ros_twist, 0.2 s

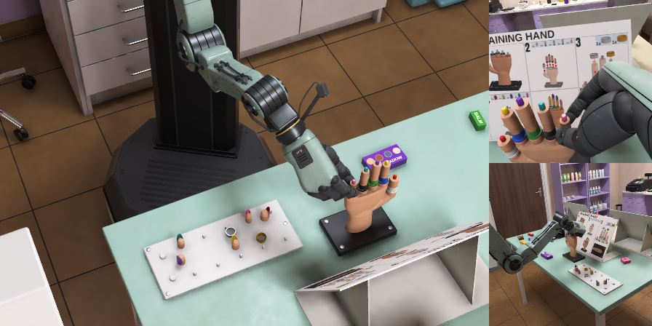R 545 461 188, -16 63 -76, 97 26 1, 1, tips 22 42 148, 22 69 149, 8 54 76, -13 51 67. Base. Camera 1562 367 1562, -60 -8 -79, -14 99 1

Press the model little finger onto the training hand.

twist: {linear: {x: -0.001, y: -0.001, z: 0.035}, angular: {x: 0.00, y: 0.00, z: 0.00}}
gripper: {position: 0.000}
thumb: {thumb_x: 0.000, thumb_y: 0.000, thumb_z: 0.000}
index: {index_x: 0.000, index_y: 0.000, index_z: 0.000}
middle: {middle_x: 0.000, middle_y: 0.000, middle_z: 0.000}
ring: {ring_x: 0.000, ring_y: 0.000, ring_z: 0.000}
cmd_vel: {linear: {x: 0.000, y: 0.000}, angular: {z: 0.00}}
